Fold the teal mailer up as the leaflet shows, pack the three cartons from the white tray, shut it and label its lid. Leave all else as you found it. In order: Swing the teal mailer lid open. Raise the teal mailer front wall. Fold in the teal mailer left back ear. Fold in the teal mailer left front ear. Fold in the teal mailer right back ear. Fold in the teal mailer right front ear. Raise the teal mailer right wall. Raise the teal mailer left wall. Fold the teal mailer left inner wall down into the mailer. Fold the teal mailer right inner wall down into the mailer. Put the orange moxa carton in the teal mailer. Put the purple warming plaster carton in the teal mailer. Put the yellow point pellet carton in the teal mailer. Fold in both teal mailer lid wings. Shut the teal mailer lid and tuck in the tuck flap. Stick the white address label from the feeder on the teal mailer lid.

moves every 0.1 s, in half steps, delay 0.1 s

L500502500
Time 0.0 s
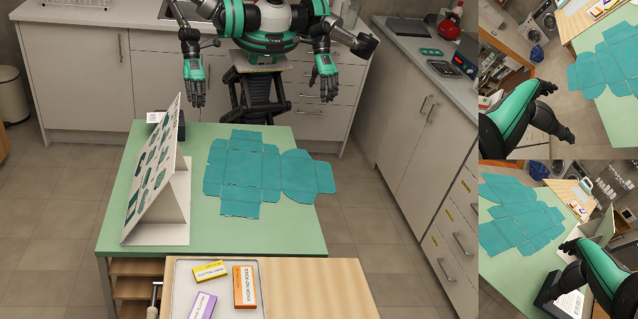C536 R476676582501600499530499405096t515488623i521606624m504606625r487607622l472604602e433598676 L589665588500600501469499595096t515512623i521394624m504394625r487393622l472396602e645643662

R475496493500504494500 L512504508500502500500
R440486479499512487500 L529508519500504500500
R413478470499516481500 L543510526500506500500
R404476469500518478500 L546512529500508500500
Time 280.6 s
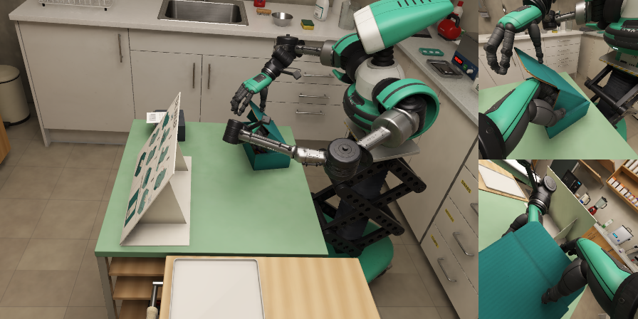C536 R525676563484598487425479437096t515487623i521604625m504606625r487607622l472604602e564655668 L542695535560579514503515401000t517462624i521444624m504449624r487451621l473448609e588660477

Lt499508500i500492500m500490500r500493500l500493500
Rt500501500 Li500493501m500488501r500487500l500491500
Lt499505501i500496501
Ll500493500
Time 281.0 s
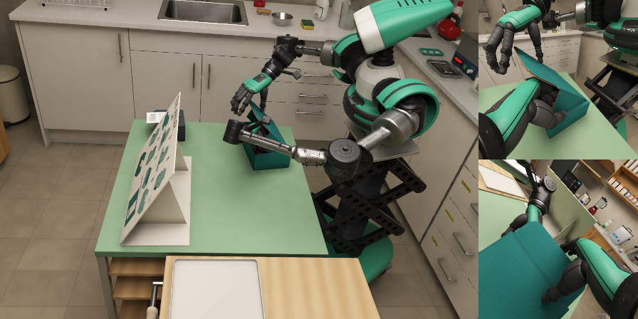C536 R525676563484598487425479437096t515487623i521604625m504606625r487607622l472604602e564655668 L542695535560579514503515401014t516468624i521437625m503440625r487442621l473441609e588660477

L497498499500498500500t499501500l500495500
L485488495495492498500r500499500
L474480493488486498500
L469476493486482497500
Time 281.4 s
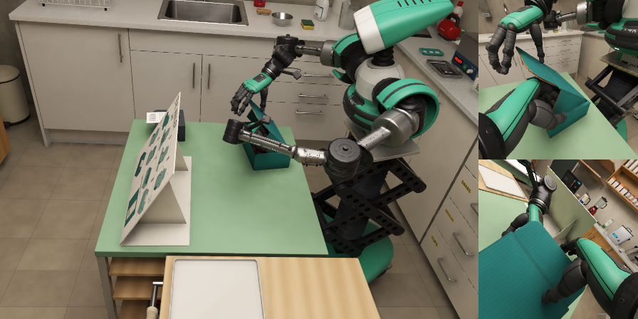C536 R525676563484598487425479437096t515487622i521604625m504606625r487607622l472604602e564655668 L541694535560579514505514401019t515470624i521436625m503436625r487436621l473434609e588660477

Rt500502500 L469478493486482497500
Rt500503500 L469476493488482498500
Rt500504501 L475478486488486498500
Rt500504501 L493482462493492499500
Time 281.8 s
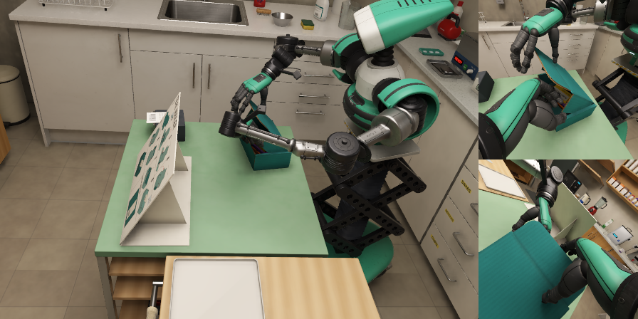C536 R525676563484598487425479437096t515489622i521604625m504606625r487607622l472604602e564655668 L534689533560579514518504402019t515471624i521436625m503436625r487435621l473434609e586656478

R500502500 L510488440e520486470
L519490428
R497506497 L519490428
R483518496 L517490429500500500500
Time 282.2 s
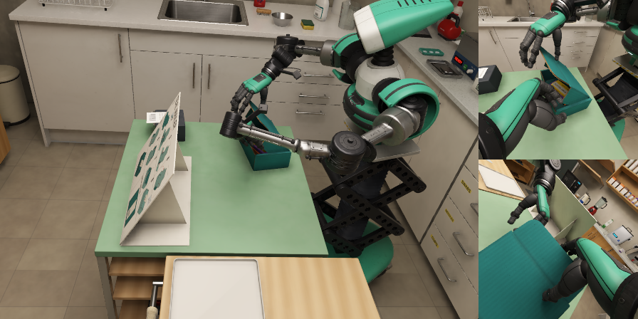C536 R525676563484598487425479437096t515491623i521604625m504606625r487607622l472604602e564654668 L534686525560579514521501402019t515470624i521436625m503436625r487435621l473433609e589653474

R474532493 L519488439500498506500
R472542494 L526488462501496523500
R478546494 L535488486499494541500
R483548496 L540484499499494552500e593488431
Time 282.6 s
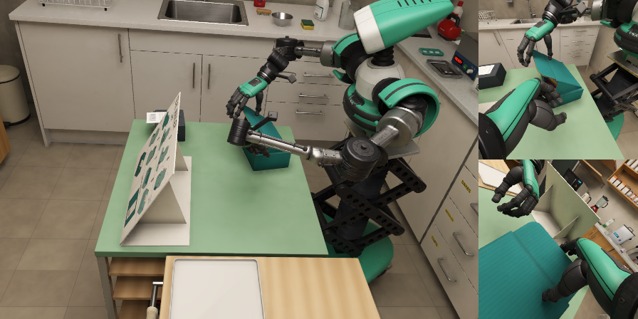C536 R521680562484598487425480437096t516491623i521604625m504606625r487607622l472604602e564657667 L539683511554583515523503403019t515471624i521436625m503436625r487435621l473433609e596652466

R490550497 L542484503502492553500e598486437
R498552501 L540488503501492551500e600488447
R503548501 L540494508502492549500e601494457
R503530501 L543498517507492545500e601488466
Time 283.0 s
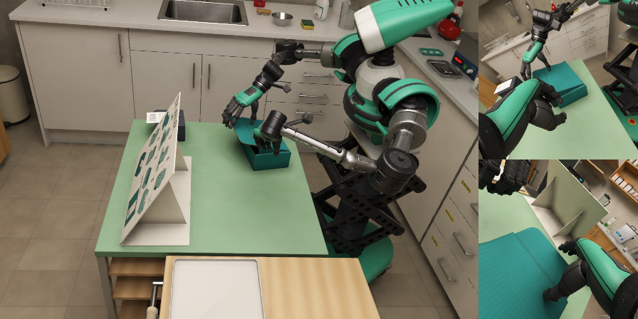C536 R518690562484598487425480437096t515493623i521604625m504606625r487607622l472604602e564660666 L546680511520597516525511404019t515471624i521436625m503436625r487435621l473433609e616650453

L549506530512490536500
L555518551518490523500
Rt501499500 L558526570522490511500
L560532580524490506500
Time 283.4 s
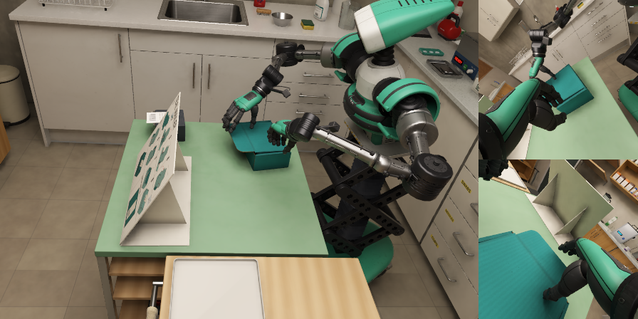C536 R519693562484598487425480437096t515494624i521604625m504606625r487607622l472604602e565662667 L553681516494598521527522406019t515471624i521436625m503436625r487435621l473433609e635648448

Rt502499500 L553530569522490506500
L532518541514494503500
hold
L501502502
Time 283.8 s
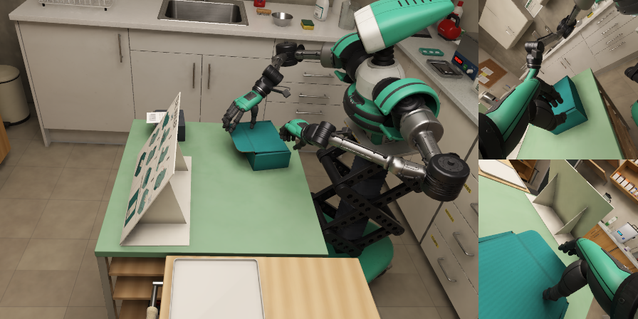C536 R519693562484598487425480437096t516493624i521604625m504606625r487607622l472604602e565662667 L564686531487593535531537412019t515471624i521436625m503436625r487435621l473433609e644646447

hold
L500502500
Lt506498501i500494501m500498500
Lt530484496i501478501m500483504r500493502l499498500
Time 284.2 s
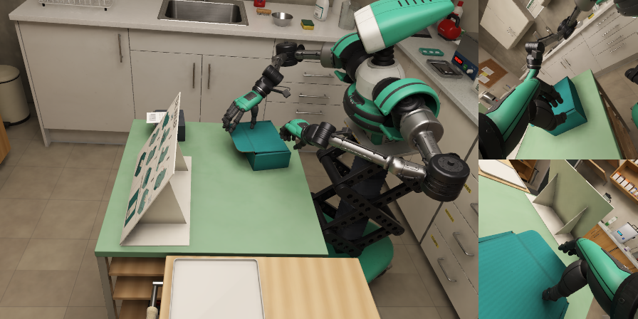C536 R519693562484598487425480437096t516493624i521604625m504606625r487607622l472604602e565662667 L564686532488593535531537413019t515471624i521436625m503436625r487435621l473433609e644647447

Lt547466483i504447491m500451502r499478503l497490500
Lt543450467i505435477m501435491r497449496l490466494
Lt516445458i504451475m501435475r496438482l488454483
Lt494458466i502474480m501461477r497448475l491463481
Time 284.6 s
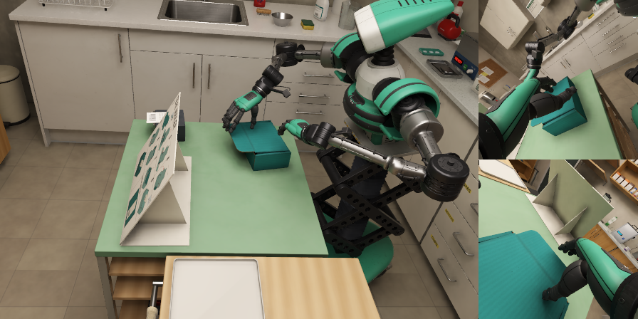C536 R519693562484598487425480437096t516493624i521604625m504606625r487607622l472604602e565662667 L564686532488593535531537413039t569429601i525373612m504377624r485396623l466409607e644647447

Lt489480484i501493493m500489492r499480488l498481486
Lt494495497i499503504m500502501r500494495l500493494
Lt498509507i493525520m499524514r500509507l500498498
Lt492523512i490557528m500573511r502549516l502523513
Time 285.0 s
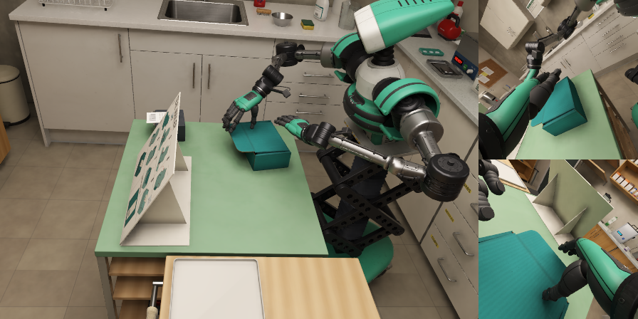C536 R519693562484598487425479437096t516493624i521604625m504606625r487607622l472604602e565662667 L564686532488593535531537413026t560400577i526362604m504356611r483362605l461380589e644647447

Lt481535510i493578518m502595476r505588494l511564508
Lt469543498i497562505m502569455r507582456l516575478
Lt473534493m502528461r506543448l512550457
Lt483519494i500507498m501505485l508516468
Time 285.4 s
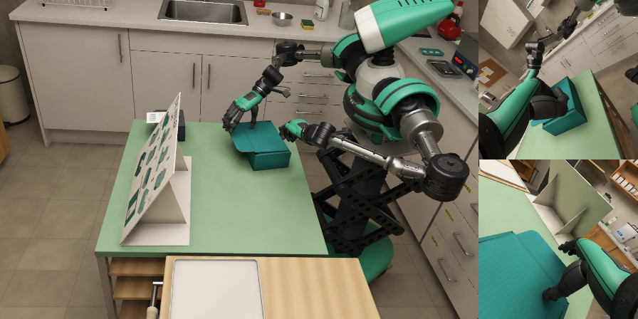C536 R519693562484598487425479437096t516493624i521604625m504606625r487607622l472604602e565662667 L564686532488593535531537413000t540434588i516441627m505451594r488451598l470446596e644647447

Lt493507497i501503499m500501497
Rt500500501 Lt497502498m500500495r500500497l501500495
Rt499500500 Lm500500495
Rt500499499 Lt499501498
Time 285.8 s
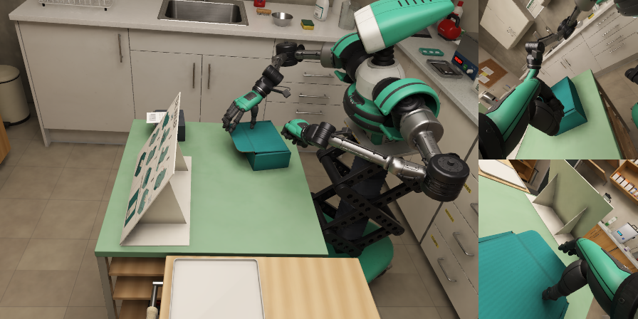C536 R519693562484598487425479437096t516493624i521604625m504606625r487607622l472604602e565662667 L564686532488593535531537413000t524455583i517451625m506456578r490460567l478462563e644647447

Lt499500498
hold
Rt500501500 Lt499499499
hold
Rt500501501 Lt499499500
hold
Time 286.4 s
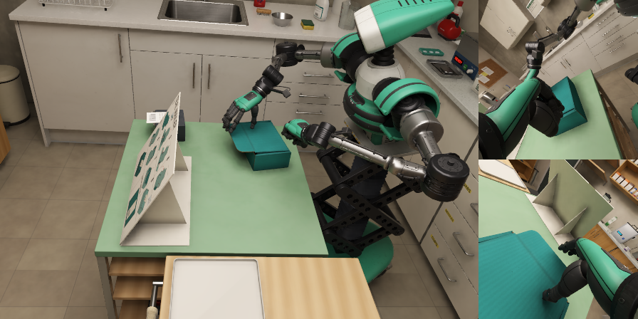C536 R519693562484598487425479437096t516493623i521604625m504606625r487607622l472604602e565662667 L564686532488593535531537413000t522456581i518454624m506456574r490460566l478461560e644647447

hold
hold
hold
Rt500499499
hold
hold
Rt500501500
hold
Rt500501501
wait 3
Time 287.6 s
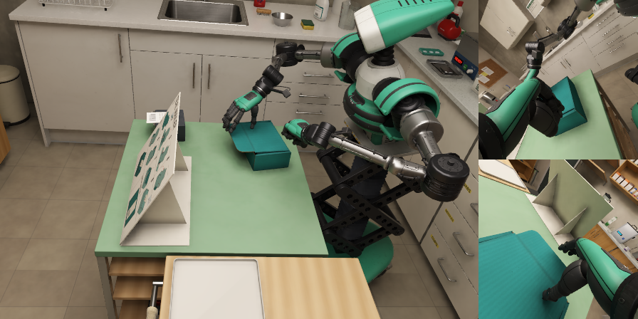C536 R519693562484598487425479437096t516493623i521604625m504606625r487607622l472604602e565662667 L564686532488593535531537413000t521456581i518454624m506456574r490460566l478461560e644647447

hold
Rt500499499
hold
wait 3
L498508533
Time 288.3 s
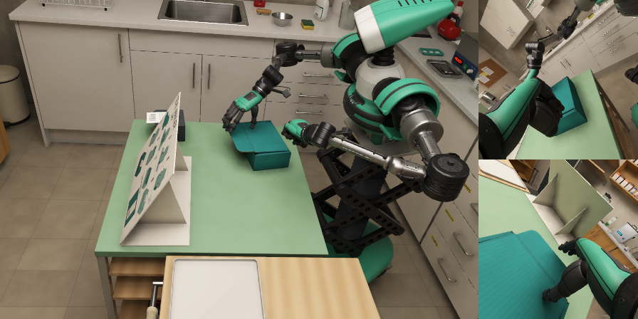C536 R519693562484598487425479437096t516492623i521604625m504606625r487607622l472604602e565662667 L564686532488593535531537413000t521456581i518454624m506456574r490460566l478461560e644647447

L497516568500498500500
Rt500498500 L495520586498498501500
L495518586498498501500
L495518586e429524516
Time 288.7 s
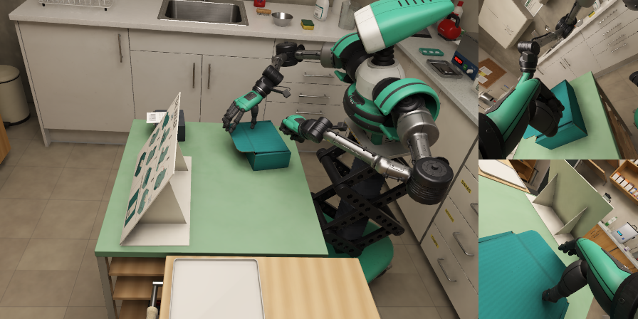C536 R519693562484598487425479437096t516492623i521604625m504606625r487607622l472604602e565662667 L563689544488593534532537413000t521456581i518454624m506456574r490460566l478461560e636651448

R502502499500502500500t499500500 L495518586500496500500
R514504499503508497500t500501500 L497520583498496501500
R527504498505514491500t500501500 L497528579
R535504497507516491500 L497550551
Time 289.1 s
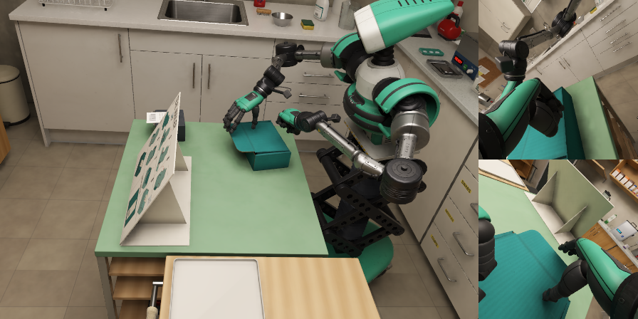C536 R521694562485598489422482440096t515492623i521604625m504606625r487607622l472604602e565662666 L562693561487593533534536413000t521456581i518454624m506456574r490460566l478461560e621656452

R535504495507516491500t500499500 L496568523501498502500
R535506495507518491500t500497500 L490556502
R530506494508518488500t500496500 L486530497
R513510495513510480500 L488510496
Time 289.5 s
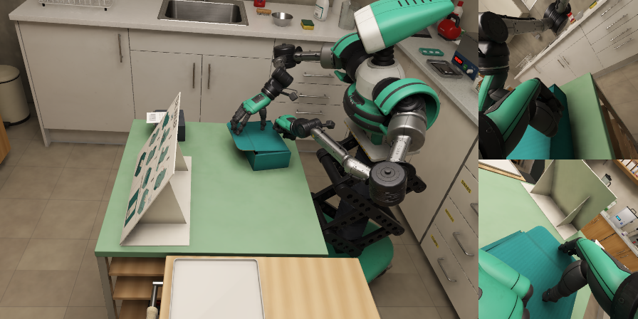C536 R527694561490599494415489448096t515491623i521604625m504606625r487607622l472604602e563663662 L561703566487593533534536413000t521456581i518454624m506456574r490460566l478461560e615662456

R495514493516504470500
R487518494518500465500e476484456
R490520496519500462500
R497522497519498462500
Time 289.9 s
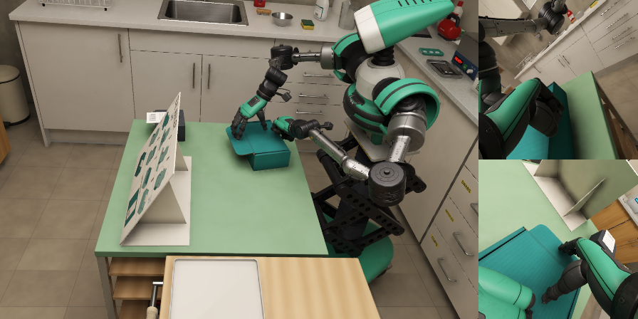C536 R528697560511599506413513452096t515488623i521604625m504608625r487607622l472604602e559661654 L559704566486593533534536413000t521456581i518454624m506456574r490460566l478461560e615663456

R504524499519498462500m500496501
R511528500521500461500
R518530502522500463500m501496501
R516526502516498474500
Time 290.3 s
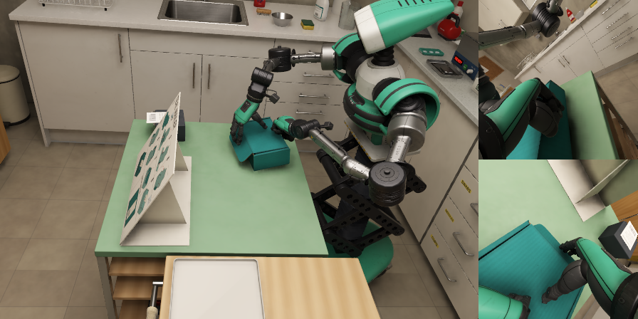C536 R529699560535592519419540456096t515488623i520608623m504607625r487607622l472604602e556660645 L559704566486593533534536413000t521456581i518454624m506456574r490460566l478461560e615663456

hold
Ri502496502m501495502 Lr499500500
Ri502495502
Ri502494502
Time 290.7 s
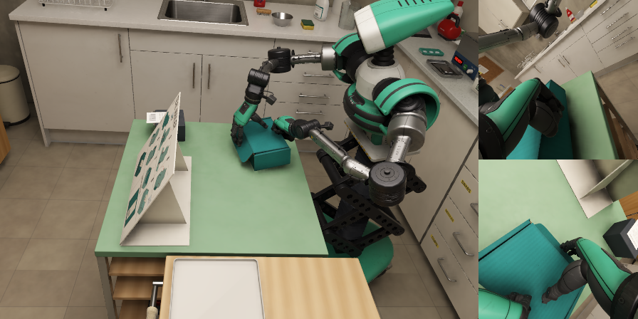C536 R529699560539590521421544457096t515488623i520610623m503609624r487607622l472604602e555659642 L559704566486593533534536413000t521456581i518454624m506456574r490460566l478461560e615663456

Ri503493503m501494503
Ri503492503m501493502
Ri503491503
Rm501492502
Ri502491503m501492502 L497504499r501501501
Ri502491504 Lm501500501
Ri502490504m501492502
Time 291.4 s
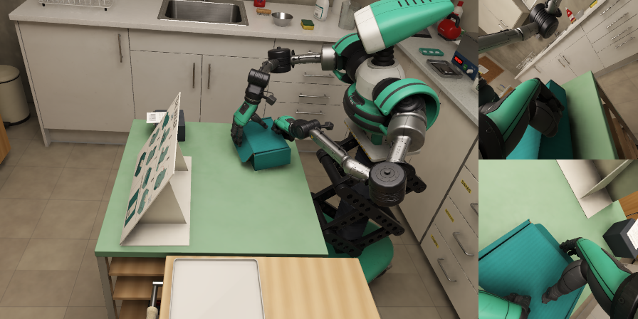C536 R529699560539590521421544457096t515488623i521608623m504608625r487607622l472604602e555659642 L560704566486593533534536413000t521456581i518454624m506456574r490460566l478461560e615663456

hold
R505520502
R500518500i502490503m501492501
R496516500i502490503 Lr500499500
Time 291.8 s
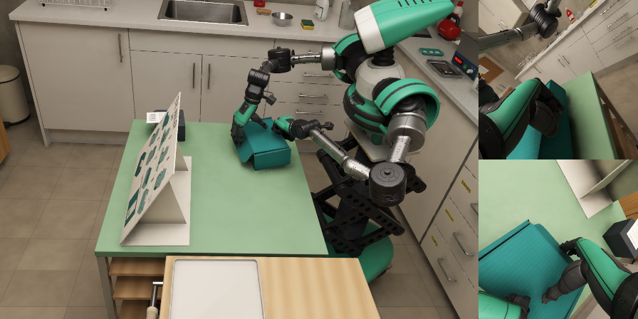C536 R529699560539590521421544457096t515488623i521607624m504606626r487607622l472604602e555659641 L560704566486593533534536413000t521456581i518453624m507456574r490460566l478461560e615663456

R494514500 Lm499500501
R491514499504502494500
R487516501502506495500i501495501m500499500
R486516501501510497500i501498501m499503500
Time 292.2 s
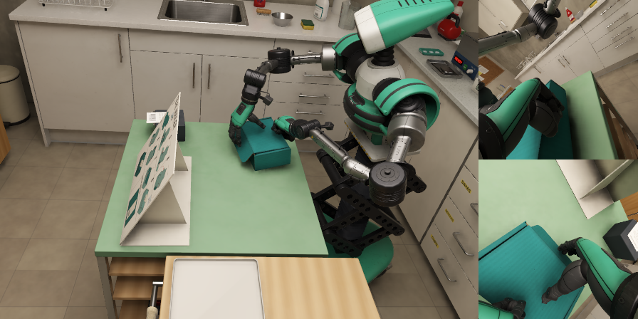C536 R527699559540589522422546458096t515488623i522601626m505600626r487607622l472604602e554659640 L560704566486593533534536413000t521456581i518453624m506457574r490460566l478461560e615663456

R486516501500512500500i500501500m499506499 Lr499500500
R486516501501510502500
R487516501500506500500i499501499
R488516498500504500500i498501499
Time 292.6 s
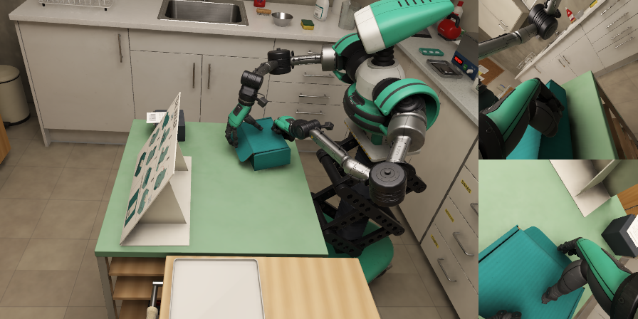C536 R524701559541589519419545463096t515488623i523601626m504605626r487607622l472604602e554660639 L560704566486593533534536413000t521456581i518453624m506457574r490460566l478461560e615663456

R490514497i498503499m500501500
R493512499i499505498 Lr501500500
Ri500506498
Rt500504501i500505498 Lm500500501
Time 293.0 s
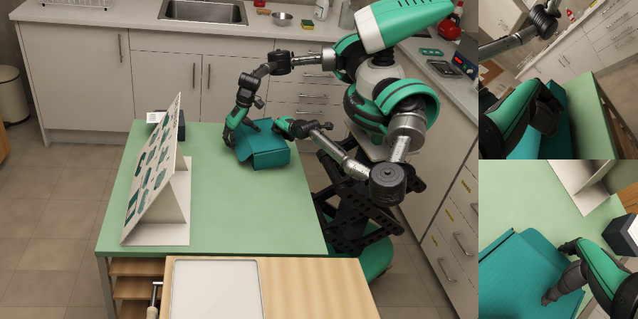C536 R522703559542589518418545465096t515485622i521602625m504606626r487607622l472604602e554660638 L559704566486593533534536413000t521456581i518453624m506457574r490460566l478461560e615663456

Rt500505502i500505498
hold
Rt500506502
Rt501507503i500503499
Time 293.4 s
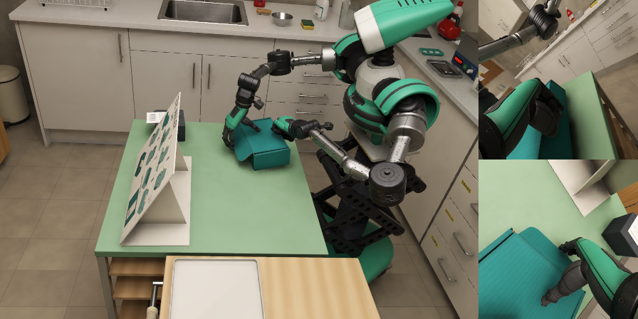C536 R522703559542589518418546465096t515485622i521605624m504606626r487607622l472604602e554660638 L559704566486593533534536413000t521456581i518453624m506457575r490460566l478461560e615663456

hold
L501502502
Rt500507503 L503504501
Rt500502501i500499501 L505504502
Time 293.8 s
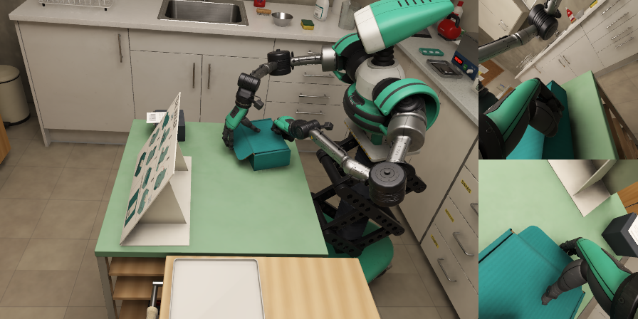C536 R522703559542589518418546465096t515489623i521608623m504606626r487607622l472604602e554660638 L559704566486593533534536413000t521456581i518453624m506457575r490460566l478461560e615663456

Ri501498501 L505504502m500500499
L505504502
Rt500501501 L504504500
Ri500498501 L504504500
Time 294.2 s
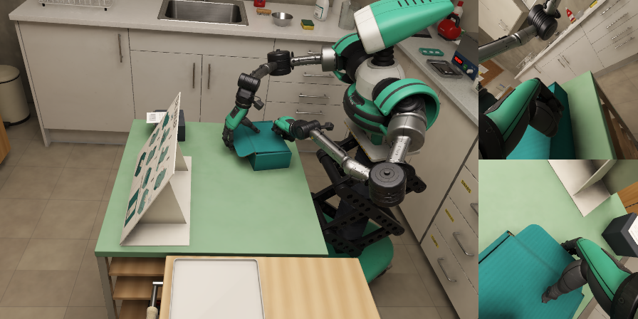C536 R522703559542589518418546465096t515489623i521608624m504606626r487607622l472604602e554660638 L560705566486593533534536413000t521456581i518453624m506457574r490460566l478461560e615663456

L504504500
Rt499501501i499498501
hold
Ri500498501
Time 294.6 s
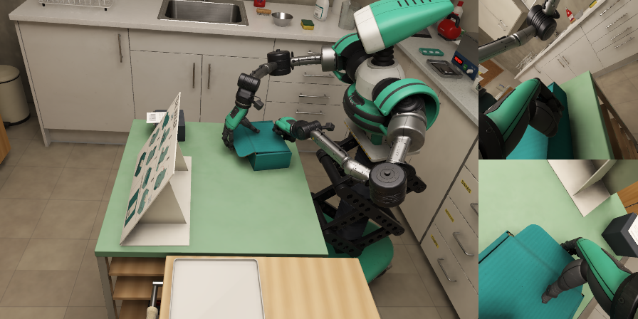C536 R522703559542589518418546465096t516489623i521607624m504606626r487607622l472604602e554660638 L561705566486593533534536413000t521456581i518453624m506457574r490460566l478461560e616663456

hold
hold
hold
R509498496t500506501m500498500r500498500l500498501 L500500500
R519492493501498497500t500505502m500492500r500492500l500494503 L497498499
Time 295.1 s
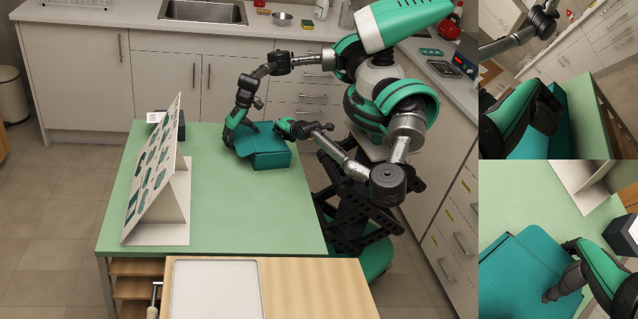C536 R522703559542589518418546465096t515488623i521606624m504606626r487607622l472604602e554660638 L561705566486593533534536413000t521456581i518453624m506457574r490460566l478461560e616663456

R519490494502498495500i500501500m500488500r500489500l500492504 L497496499
R516492498m500489500r500490499 L497498499
R515492500501500497500i500499501m500488500r500489500l500495502
R514488503501500497500t500501500i500497501m500501500r500500499l501500500 L496500500i499498501
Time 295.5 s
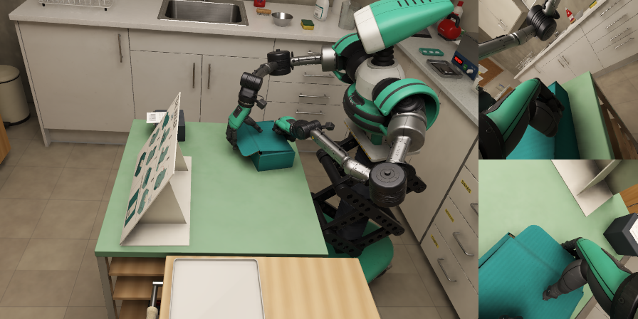C536 R525701558544588519419548465093t515493624i521608623m504593625r488594622l472596606e554660637 L561704566487593533534536413000t521456581i518454624m506457574r490460566l478461560e616663456

R514484503503500497500t500508502i500492503m500502500r500503500l500501500
R514484503t500509502 Li499497501
R514482503500498496500t500510501i500490504m500497500r500499500l500502499 Li499497501
R513482501500498496500t501506500l501500500
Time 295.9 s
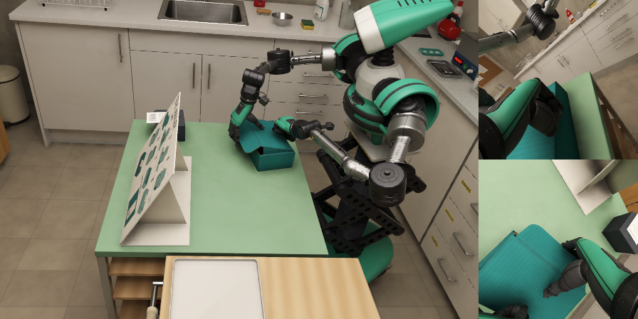C536 R527697559545587520420549466089t515497626i521609623m504593626r487595622l472597606e554659637 L561704566487593533534536413000t521456581i518454624m506457574r490460566l478461560e615663456

R513480501m500498500l500499500 Li499496501
R513480501501500497500e498486501
R513482501l499501499 Li499496501
R514486503t500504501l500498501
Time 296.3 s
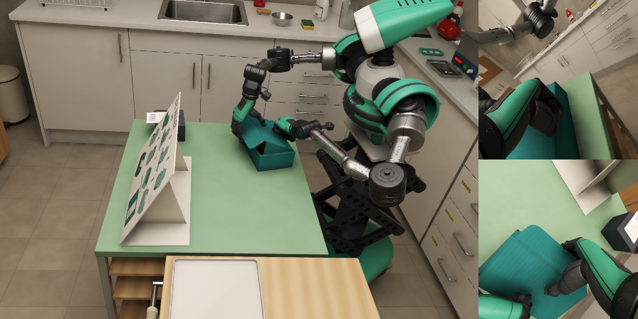C536 R529693559547586520421551466081t515501625i521605624m504591626r488593621l472596606e554657637 L561704566487593533534536413000t521456581i517454624m506457574r490460566l478461560e615663456

R514486503t500504501
R514488503t500507500i500491502m500497499r500498500l500496502 Li498495502
R517492504499498503500t500507500
R520496507498498505500t500507500i500491502m500497500
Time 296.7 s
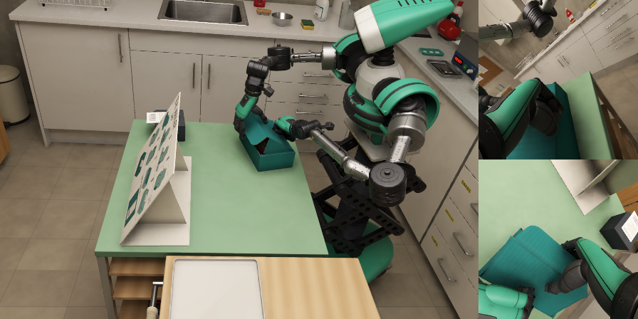C536 R531690559547586520421551466076t515505626i521603625m504590625r488593621l472595607e554656638 L561704566487593533534536413000t521456581i517453624m506457574r490460566l478461560e615663456

R522500506497500508500t500508500i500490502m500497501r500498500l501496501 Li499495501
R524502506496500510500t500509499i500489502m500497500r500498500 Li498494502l499500500
R519506505493500516500t501510499i500488502m500497500r500498500 Li498493502
R515510505493498520500t501512500l500496502 Li499498501
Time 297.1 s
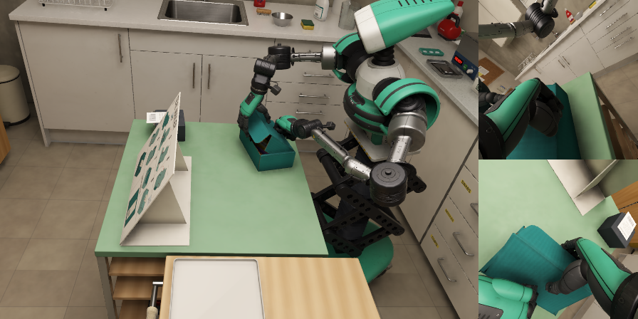C536 R535689560541589518418545464070t515508625i520600625m504585625r488590621l472594607e554656641 L561703566485593533533536413000t521455581i517449625m506457574r490460566l479461559e616663456

R512512504492498523500t501513500m500498500 Li499501500l498500501
R512514502490500523500t501516500 Li500502499
Rt501518499i500489502r500497500l501499500 Li499500500
Rt501520499i500487502l501498501 Ll498500501
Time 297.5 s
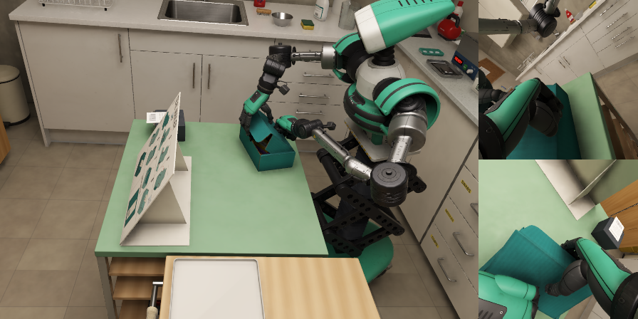C536 R535689560529595512413532462074t514504625i520600625m504585625r488589621l472594607e555657646 L561703566484593533533537413000t521455581i517449625m506457574r490460566l478461559e616663456

R505516502498498505500t502522499i500486502m500497499r500496500 Li499500500
R505516502t502523499r500498500l500497501 Li500501500
Rt502524499i500486502m500496499l500498501 Li500502499
Rt501519500i500490502m500498500r500499500l500499500 L493510499501500497500
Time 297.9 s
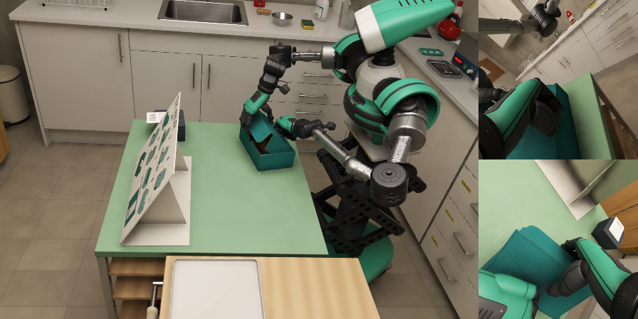C536 R536689560530595512413532462072t515504624i520598625m504584625r487588621l472594607e556657647 L561703566484593533533537413000t521455581i517449625m506457574r490460566l477462560e616663456

R508514503500498504500t500506500i500497501m500499500 L495510498503498507500i500502499
R510512504502496499500t500499500i500500501m500500501r500499500l501500500 L499510498504496520500i499499500
R513508506503496497500i500499500r500499500l500502499 L501510497507496527500
R510502504502496495500r500501500l500501500 L504508499507498529500
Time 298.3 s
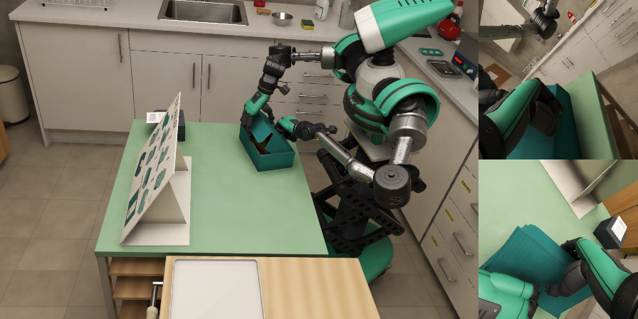C536 R536690561532594514414535461073t515504624i520600625m504584625r487588621l472593608e555657646 L561704566477591534532541414000t521456581i517454624m506457574r490460566l477461560e618664455

R510500504502496495500t500501500m500500499r500501500 L506506498508496531500i499498501l501500500
R510504504503496497500 L506504500507496534500
R510506504503496497500 L506504500507496534500i499497501l501500499
R510506504503496497500i500497501 L506504500506496532500i499497501
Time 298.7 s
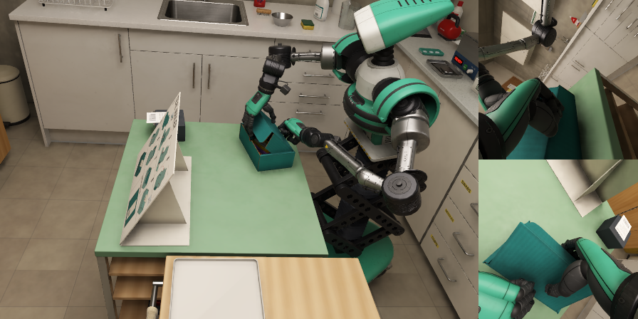C536 R538690562535592517417539460074t515504624i520601625m504585625r487589621l472594607e555657646 L561704566454580538522552417000t521456581i517454624m506457574r490460566l477461560e627669454

R510506503i500496501 L504504499504498520500
R510508503 Li499497501
R510510503i500495501 L498502501501500502500
R508510503
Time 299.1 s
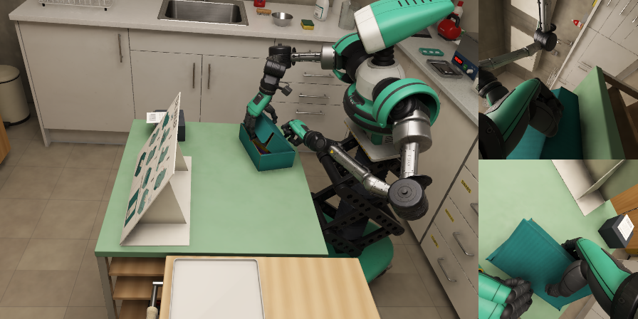C536 R540691563536592518418540459073t515504624i520600625m504585624r487589621l472594607e556658647 L562704566445573539516556419000t521456581i517452625m506457574r490460566l478461559e633674455

R507506501i500495501
hold
hold
Ri501496501l500498501
Rt500504500m500498501r500497500l500499500
